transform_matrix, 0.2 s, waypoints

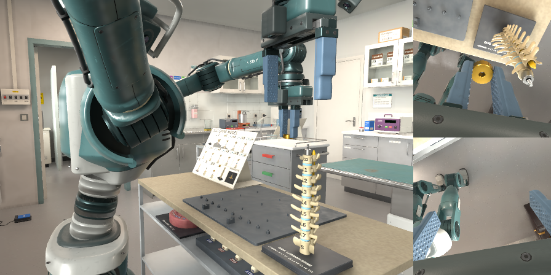R 257 -384 1255, 0 0 -100, 0 -100 0, 110. L 455 -90 1168, -1 0 -100, 25 -97 -1, 23. Base. Camera 3 -739 1233, 32 94 -10, 95 -32 -1
right matrix: 1.000 0.000 0.000 0.257 0.000 -1.000 -0.002 -0.384 0.000 0.002 -1.000 1.255; gripper: 0.110
left matrix: 0.969 0.246 -0.006 0.455 0.246 -0.969 0.004 -0.090 -0.004 -0.005 -1.000 1.168; gripper: 0.023
base: 0.000 0.000 0.000

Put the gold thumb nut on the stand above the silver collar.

right matrix: 1.000 0.000 0.000 0.258 0.000 -1.000 0.000 -0.384 0.000 0.000 -1.000 1.255
left matrix: 0.938 0.346 -0.001 0.450 0.346 -0.938 -0.004 -0.137 -0.002 0.003 -1.000 1.174; gripper: 0.019
